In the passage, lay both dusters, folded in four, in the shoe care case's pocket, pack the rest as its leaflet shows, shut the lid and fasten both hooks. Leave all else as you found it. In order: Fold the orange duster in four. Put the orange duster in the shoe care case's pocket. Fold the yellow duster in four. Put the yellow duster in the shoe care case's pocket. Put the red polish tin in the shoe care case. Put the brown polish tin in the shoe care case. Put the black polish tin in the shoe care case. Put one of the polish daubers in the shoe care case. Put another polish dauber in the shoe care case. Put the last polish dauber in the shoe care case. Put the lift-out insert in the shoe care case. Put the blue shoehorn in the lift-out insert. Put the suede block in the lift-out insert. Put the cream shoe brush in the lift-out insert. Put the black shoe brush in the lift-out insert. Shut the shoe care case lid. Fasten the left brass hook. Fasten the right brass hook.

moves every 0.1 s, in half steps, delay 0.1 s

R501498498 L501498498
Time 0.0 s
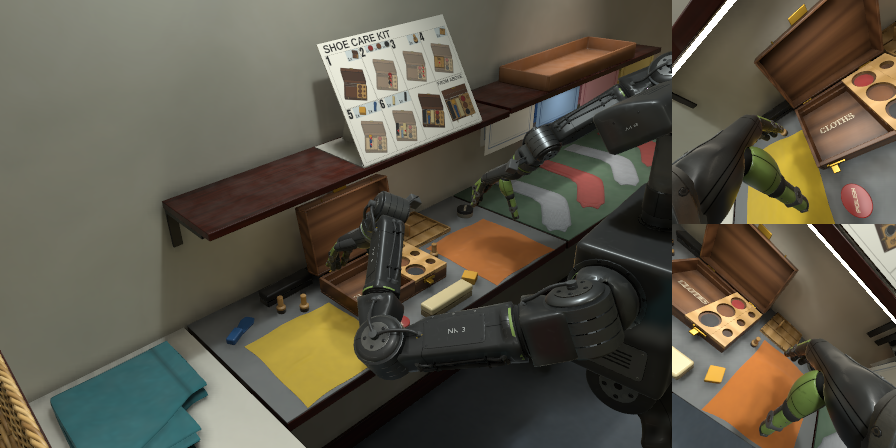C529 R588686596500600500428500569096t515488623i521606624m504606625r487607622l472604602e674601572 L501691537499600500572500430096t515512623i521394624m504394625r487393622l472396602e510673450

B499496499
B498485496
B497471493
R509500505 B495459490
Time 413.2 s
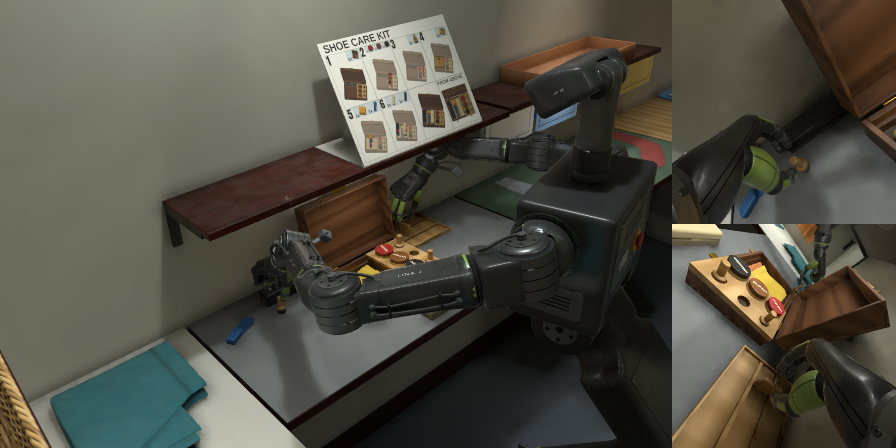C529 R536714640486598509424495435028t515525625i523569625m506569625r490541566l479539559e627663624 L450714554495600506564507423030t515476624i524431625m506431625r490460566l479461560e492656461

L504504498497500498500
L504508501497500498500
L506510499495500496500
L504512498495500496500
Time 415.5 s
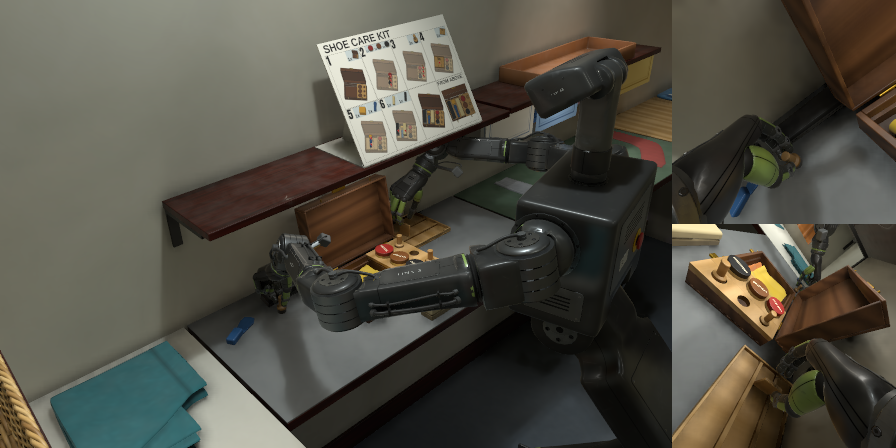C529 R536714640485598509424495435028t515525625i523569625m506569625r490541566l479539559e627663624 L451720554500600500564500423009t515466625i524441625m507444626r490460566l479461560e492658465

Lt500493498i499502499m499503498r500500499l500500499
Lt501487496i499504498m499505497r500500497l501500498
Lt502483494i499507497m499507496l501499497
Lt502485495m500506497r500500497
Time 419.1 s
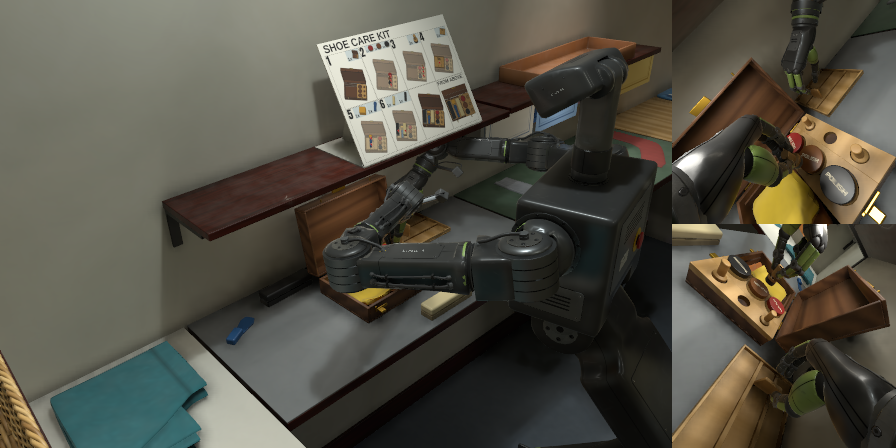C529 R536714640486598509424495435028t515525625i523569625m506569625r490541566l479539559e627663624 L524701586498600509531510405003t515462624i524441626m506449624r490457556l478458551e497655490

L537504527498506493500
L532506523498506493500
L526508518499504494500e514500527
L520510513500502497500t501487495i498512495e511500519
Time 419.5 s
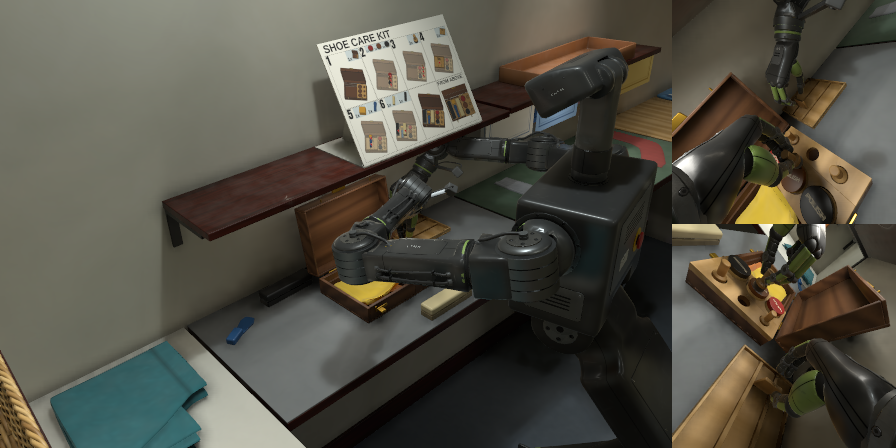C529 R536714640485598509424495435028t515525625i523569625m506569625r490541566l479539559e627663624 L532703592503600508527507404003t515462624i524441626m506449624r490457556l478458551e501656497

L514510508
L509512505
L509514502
L507512501
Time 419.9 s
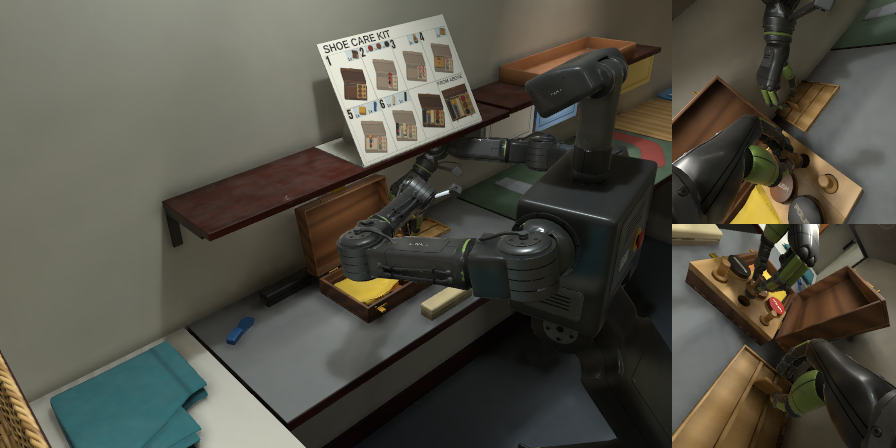C529 R536714640485598509424495435028t515525625i523569625m506569625r490541566l479539559e627663624 L535706595504600507526506404002t515462623i524441625m506449624r490457556l478458551e503657501

L504506501500500500500
Lt501488496i497513495m500500501
L501500498
hold
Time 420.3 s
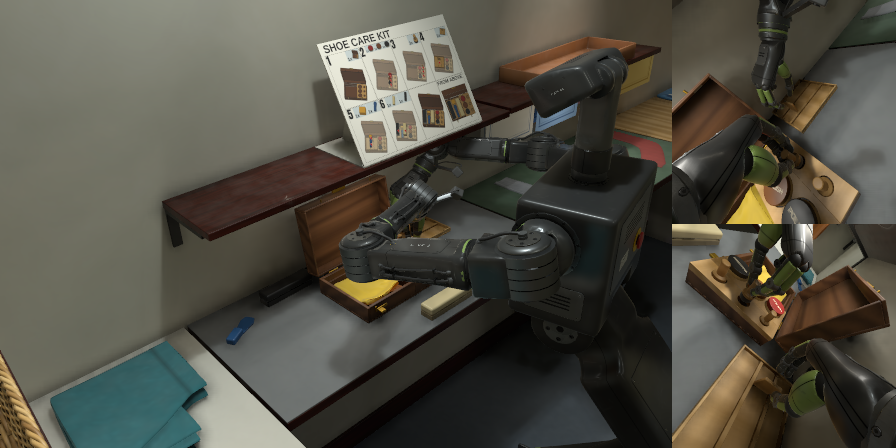C529 R536714640485598509424495435028t515525625i523569625m506569625r490541566l479539559e627663624 L537708596504600507526506404002t515462623i524441625m506449624r490457556l478458551e504658501

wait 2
L500498497
L498500499
L498504499
L501504498
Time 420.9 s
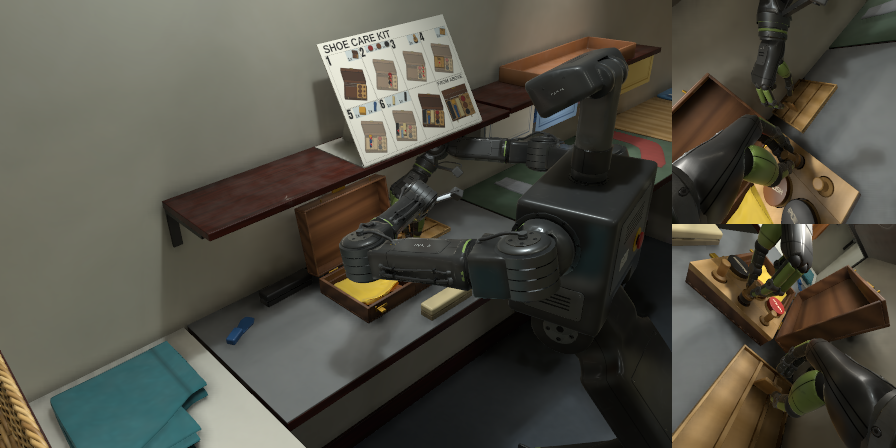C529 R536714640485598509424495435028t515525625i523569625m506569625r490541566l479539559e627663624 L536708596504600507526506404003t515463624i524441625m506449625r490457556l478458551e504659502

L502504497
L502504497
hold
hold
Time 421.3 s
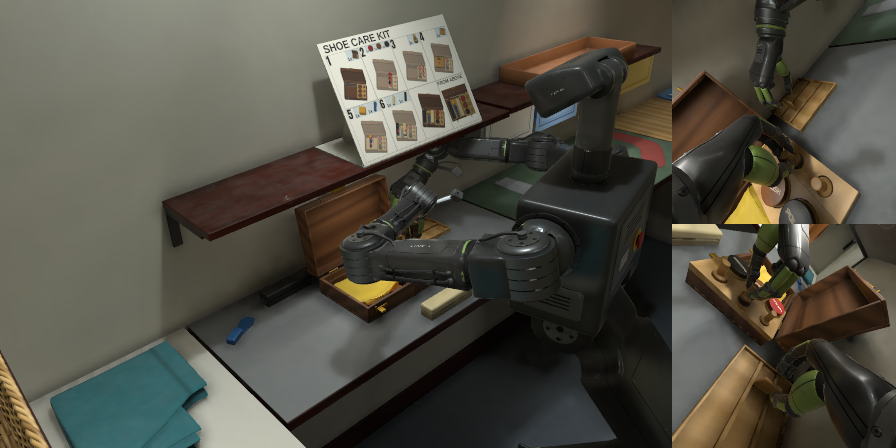C529 R536714640485598509424495435028t515525625i523569625m506569625r490541566l479539559e627663624 L536710596504600507526506404003t515463624i524441625m506449625r490457556l478458551e504659502

hold
L500500497
L500504497
L500506497
L501506498
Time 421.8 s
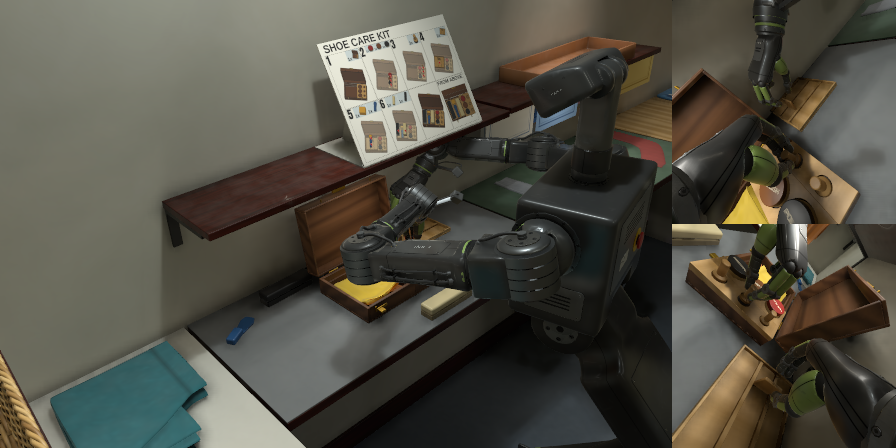C529 R536714640485598509424495435028t515525625i523569625m506569625r490541566l479539559e627663624 L536711596504600507526506404003t515463624i524441625m506449625r490457556l478458551e505660502

L501506498
L501504498
hold
L500500497
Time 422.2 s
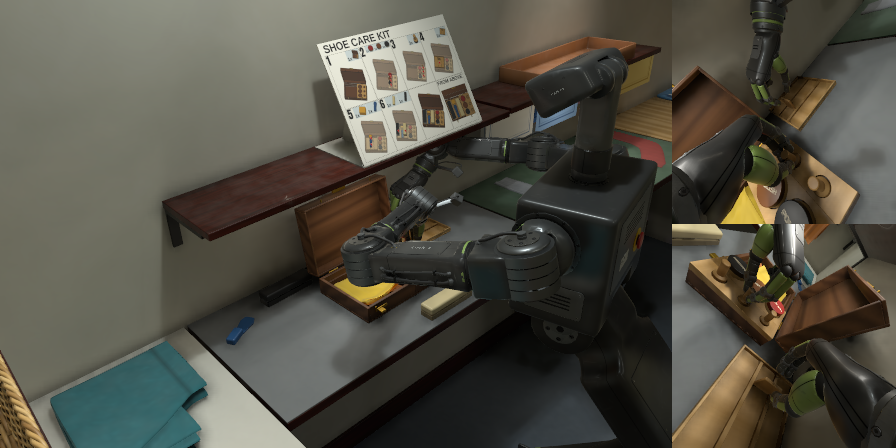C529 R536714640485598509424495435028t515525625i523569625m506569625r490541566l479539559e627663624 L537712596504600507526506404003t515463624i524441625m506449625r490457556l478458551e505661502

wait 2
Lt501494498i499507498
Lt500501500i500501500
Lt500502500i500498500m500498500
Lt500504500i499496500m500495500
